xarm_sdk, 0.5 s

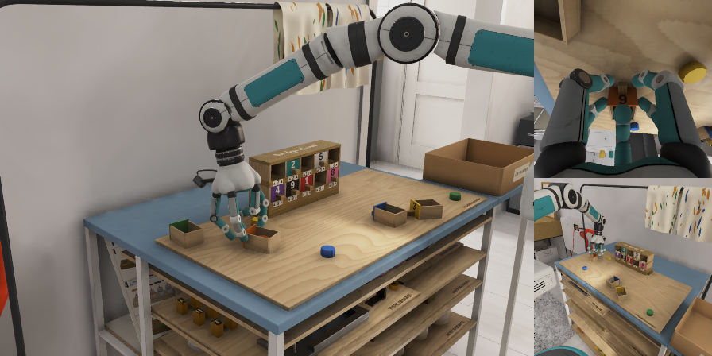R 691 170 42, -26 -2 -97, -75 -63 21, 43, tips 0 -35 147, 33 -11 147, 19 27 147, 12 -17 93, -32 -10 148. Base. Camera 83 1043 487, 51 -80 -30, -84 -54 1
arm.set_servo_cartesian([690.6, 169.9, 41.6, 167.6, 8.7, -51.8])
arm.set_gripper_position(233)
arm.move_thumb(0.0, -35.0, 147.0)
arm.move_index(32.7, -10.6, 146.9)
arm.move_middle(19.2, 26.6, 147.3)
arm.move_ring(12.3, -17.1, 93.1)
arm.move_little(-32.1, -10.3, 147.7)
base.move(0.0, 0.0, 0.0)

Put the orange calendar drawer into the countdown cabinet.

arm.set_servo_cartesian([690.8, 169.8, 41.7, 167.7, 8.7, -51.8])
arm.set_gripper_position(148)
arm.move_index(32.9, -10.5, 146.3)
arm.move_middle(10.5, 15.3, 143.2)
arm.move_ring(12.2, -17.1, 93.4)
arm.move_little(-15.5, -4.7, 142.2)
base.move(0.1, 0.0, 0.0)
